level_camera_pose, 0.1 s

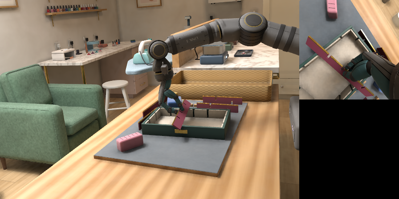R 75 341 984, 70 68 -22, -65 74 20, 0, tips 13 32 104, 18 44 105, 3 45 104. Base. Camera 409, -2 29 96, 100 8 0
R519585496570568478435574520000t500500500i500500500m500500500 B500500500

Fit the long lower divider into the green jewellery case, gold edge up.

Rt501510497i499493497m500497499
